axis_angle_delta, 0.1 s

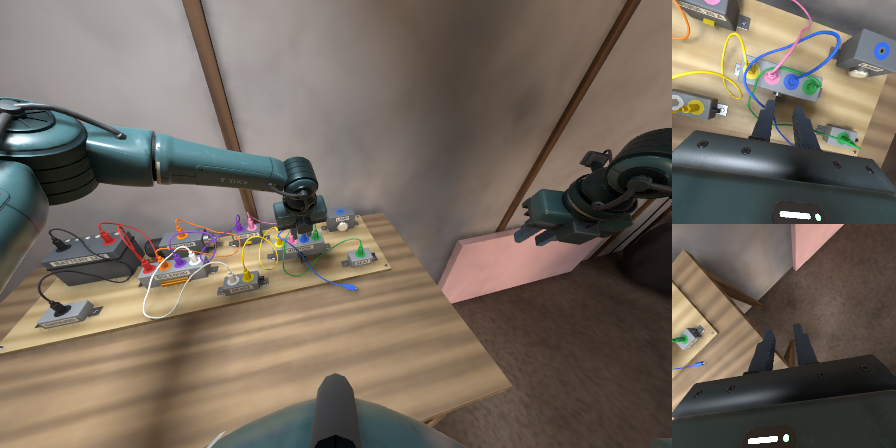R 444 -383 214, 42 -10 -90, -26 -97 -1, 26. L 563 88 126, 36 10 -93, 30 -95 1, 26. Base. Head 0 38. Camera 115 0 506, 79 0 -62, 0 -100 0

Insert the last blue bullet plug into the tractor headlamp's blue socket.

right position: 0.0 0.0 0.0
left position: -1.2 -1.1 -0.3; rotation: -0.24 0.72 0.65 9.1
base: 0.0 0.0 0.0
